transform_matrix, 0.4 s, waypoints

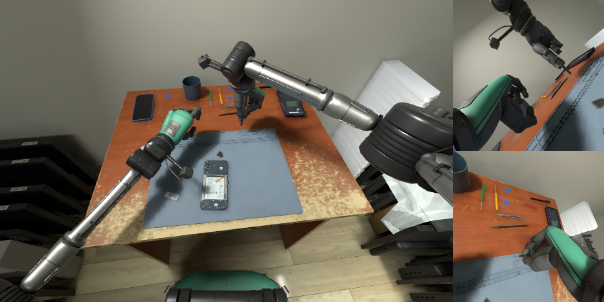R 611 -48 839, -16 7 -98, 85 -50 -17, 0, tips 13 38 124, 21 51 124, 5 52 121, -9 33 67, -19 34 62. L 590 98 824, 73 -26 -63, -52 38 -76, 10, tips 17 -29 107, 18 -65 108, 6 -43 74, -10 -40 66, -21 -40 60. Base. Head 0 44. Camera 148 0 1258, 60 0 -80, 0 -100 0
right matrix: 0.505 0.849 -0.157 0.611 0.863 -0.500 0.072 -0.048 -0.017 -0.172 -0.985 0.839; gripper: 0.000; thumb: 0.013 0.038 0.124; index: 0.021 0.051 0.124; middle: 0.005 0.052 0.121; ring: -0.009 0.033 0.067; little: -0.019 0.034 0.062
left matrix: -0.440 -0.524 0.730 0.590 -0.887 0.383 -0.259 0.098 -0.143 -0.761 -0.633 0.824; gripper: 0.010; thumb: 0.017 -0.029 0.107; index: 0.018 -0.065 0.108; middle: 0.006 -0.043 0.074; ring: -0.010 -0.040 0.066; little: -0.021 -0.040 0.060
base: 0.000 0.000 0.000
head: 0.003 0.766

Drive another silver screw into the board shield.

right matrix: 0.504 0.849 -0.157 0.610 0.863 -0.499 0.072 -0.050 -0.017 -0.172 -0.985 0.839; thumb: 0.014 0.047 0.122; index: 0.020 0.047 0.122; middle: 0.005 0.048 0.120; little: -0.018 0.034 0.063
left thumb: 0.017 -0.028 0.107; ring: -0.010 -0.040 0.065
head: 0.004 0.766
